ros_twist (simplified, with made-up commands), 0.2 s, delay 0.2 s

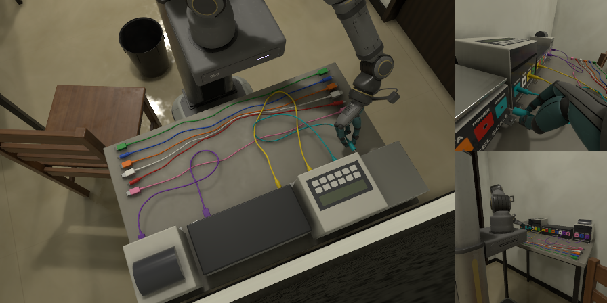R 506 234 56, 65 0 -76, 0 -100 1, 1, tips 14 30 104, 13 49 105, 6 38 52. Base. Camera 732 -175 974, -34 9 -94, 37 93 -5

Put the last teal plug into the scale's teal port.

twist: {linear: {x: 0.025, y: -0.001, z: -0.009}, angular: {x: 0.00, y: 0.00, z: -0.02}}
gripper: {position: 0.000}
thumb: {thumb_x: 0.000, thumb_y: 0.000, thumb_z: 0.000}
index: {index_x: 0.000, index_y: 0.000, index_z: 0.000}
middle: {middle_x: 0.000, middle_y: 0.000, middle_z: 0.000}
cmd_vel: {linear: {x: 0.000, y: 0.000}, angular: {z: 0.00}}
